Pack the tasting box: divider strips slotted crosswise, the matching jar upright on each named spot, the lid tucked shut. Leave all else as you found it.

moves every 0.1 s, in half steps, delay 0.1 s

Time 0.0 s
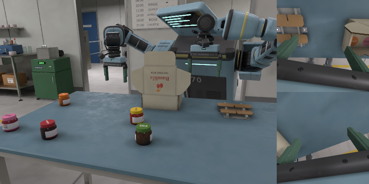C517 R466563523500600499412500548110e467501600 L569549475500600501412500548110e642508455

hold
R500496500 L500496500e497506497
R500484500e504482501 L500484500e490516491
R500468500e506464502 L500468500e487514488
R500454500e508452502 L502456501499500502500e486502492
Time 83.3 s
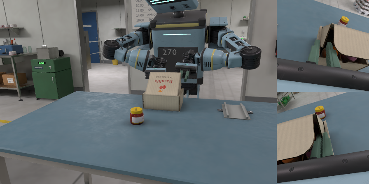C517 R512564508471530409405502531002e455524570 L555558504465544418407495537016e648530521

L514450467545532496500e582420511
L496462470547532497500e550436508
L469482470547532497500e509456498
L446504472547532497500e471476485
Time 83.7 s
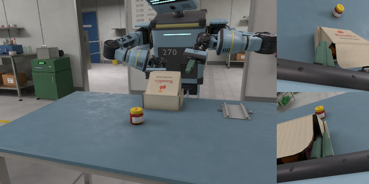C517 R512564508471530409405502531002e455525570 L557549498452566442416484552000e659518522

L431516474547532497500
L426522476547530497500
L431518478542528498500
L440520483536526498500
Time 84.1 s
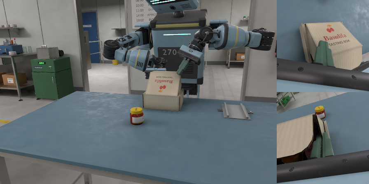C517 R512564508471530409405502531002e456525570 L543552492445581480428466561000e648515518

L463526498525518499500
R499504498502500501514 L488530513513508499500
L502522515
hold
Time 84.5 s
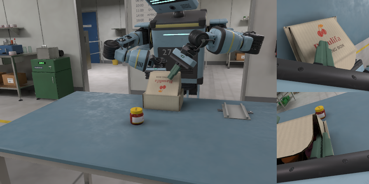C517 R512564509471530409405503531010e455525570 L535557492444583504437454562000e637519516

R499500498
R500500500
R503494518e501494498
R505484541502500501484e496492501
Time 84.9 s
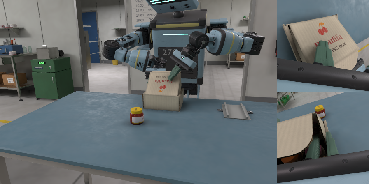C517 R512565509471531409405502531016e456524570 L535557492444583504436454562000e637519516

R494462548509498496500e478476512
R480442542521498492500e457456527
R471424527531498486500e448436537
R476420518539498482500e454428537
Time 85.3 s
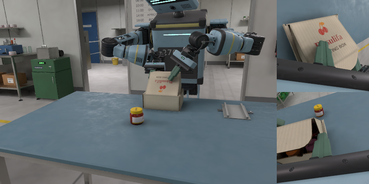C517 R510555518474541413405503530000e448516575 L535557492444583504436454562000e637519516

R513440506543498481500e490442507
R560470493543496479500e532464470
R594494484541496481500e562484443
R603510482538498484500e577498437
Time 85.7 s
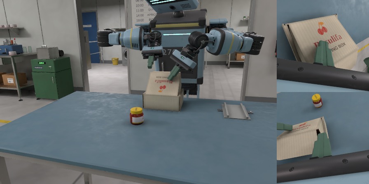C517 R516544518484569429405508529000e452507571 L535557492444583504436454562000e637520516

R587512486529498486500e568502451
R564508489520498489500
R533506495510498495500
hold
